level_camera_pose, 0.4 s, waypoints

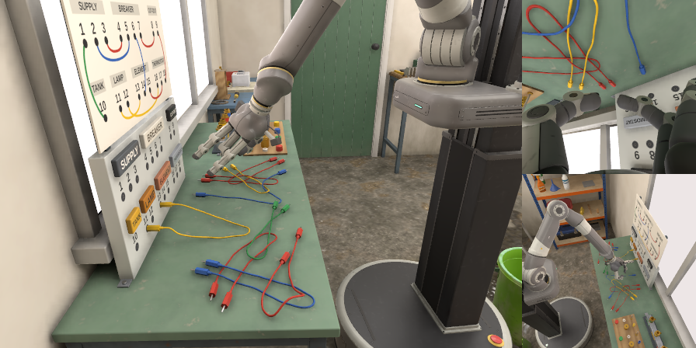R -91 364 942, -44 84 30, -64 -6 -76, 22, tips 0 -24 158, 30 118 163, 0 22 160, -30 125 156. Camera 479, -2 41 91, 100 4 0
R477591485456584530436494424022t500500500i500500500m500500500r500500500

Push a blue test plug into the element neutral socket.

R466587479448585509472493404022t500498501i500506494
